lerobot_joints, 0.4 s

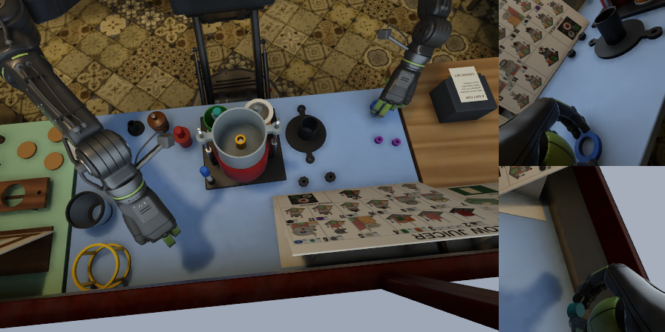R joints 104 34 -113 74 85 -43 8, 659 -194 925, 15 -22 -96, 83 56 0, 15, tips 15 33 124, 24 63 125, 6 63 125, -10 42 57, -22 41 52. L joints 101 100 -124 108 101 -34 -36, 361 438 785, 3 2 -100, -84 54 -1, 35, tips 16 -20 125, 24 -70 126, 6 -70 125, -10 -43 56, -22 -42 51. Torso joints 352. Base. Camera 722 1 1513, -29 2 -96, 13 99 -2
{"right_j1.pos": 104.0, "right_j2.pos": 33.9, "right_j3.pos": -113.0, "right_j4.pos": 74.5, "right_j5.pos": 85.1, "right_j6.pos": -43.1, "right_j7.pos": 8.0, "right_grip.pos": 16, "right_thumb_x.pos": 15.3, "right_thumb_y.pos": 32.9, "right_thumb_z.pos": 124.2, "right_index_x.pos": 23.8, "right_index_y.pos": 62.9, "right_index_z.pos": 125.0, "right_middle_x.pos": 5.7, "right_middle_y.pos": 62.9, "right_middle_z.pos": 124.8, "right_ring_x.pos": -9.6, "right_ring_y.pos": 41.7, "right_ring_z.pos": 56.9, "right_little_x.pos": -21.6, "right_little_y.pos": 40.9, "right_little_z.pos": 51.7, "left_j1.pos": 101.0, "left_j2.pos": 99.7, "left_j3.pos": -124.4, "left_j4.pos": 108.3, "left_j5.pos": 101.5, "left_j6.pos": -34.2, "left_j7.pos": -36.5, "left_grip.pos": 37, "left_thumb_x.pos": 15.5, "left_thumb_y.pos": -19.6, "left_thumb_z.pos": 124.6, "left_index_x.pos": 23.7, "left_index_y.pos": -69.6, "left_index_z.pos": 125.6, "left_middle_x.pos": 6.0, "left_middle_y.pos": -69.9, "left_middle_z.pos": 124.9, "left_ring_x.pos": -10.0, "left_ring_y.pos": -43.2, "left_ring_z.pos": 56.0, "left_little_x.pos": -21.9, "left_little_y.pos": -41.6, "left_little_z.pos": 50.9, "t1.pos": 352.4, "forward.pos": 0.0, "left.pos": 0.0, "turn_left.pos": 0.0}

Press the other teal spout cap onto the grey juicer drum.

{"right_j1.pos": 109.6, "right_j2.pos": 33.1, "right_j3.pos": -110.2, "right_j4.pos": 84.3, "right_j5.pos": 91.2, "right_j6.pos": -45.9, "right_j7.pos": 2.5, "right_grip.pos": 0, "right_thumb_x.pos": 16.4, "right_thumb_y.pos": 48.7, "right_thumb_z.pos": 118.2, "right_index_x.pos": 22.4, "right_index_y.pos": 54.8, "right_index_z.pos": 122.4, "right_middle_x.pos": 6.2, "right_middle_y.pos": 54.5, "right_middle_z.pos": 121.3, "right_ring_x.pos": -10.6, "right_ring_y.pos": 42.6, "right_ring_z.pos": 56.0, "right_little_x.pos": -21.3, "right_little_y.pos": 40.9, "right_little_z.pos": 51.6, "left_j1.pos": 101.0, "left_j2.pos": 99.7, "left_j3.pos": -124.4, "left_j4.pos": 108.4, "left_j5.pos": 101.4, "left_j6.pos": -34.2, "left_j7.pos": -36.4, "left_grip.pos": 21, "left_thumb_x.pos": 17.2, "left_thumb_y.pos": -38.5, "left_thumb_z.pos": 120.6, "left_index_x.pos": 22.8, "left_index_y.pos": -59.3, "left_index_z.pos": 122.7, "left_middle_x.pos": 6.0, "left_middle_y.pos": -62.0, "left_middle_z.pos": 122.3, "left_ring_x.pos": -10.2, "left_ring_y.pos": -42.7, "left_ring_z.pos": 55.8, "left_little_x.pos": -21.5, "left_little_y.pos": -41.5, "left_little_z.pos": 50.8, "t1.pos": 352.2, "forward.pos": 0.0, "left.pos": -0.2, "turn_left.pos": 0.0}
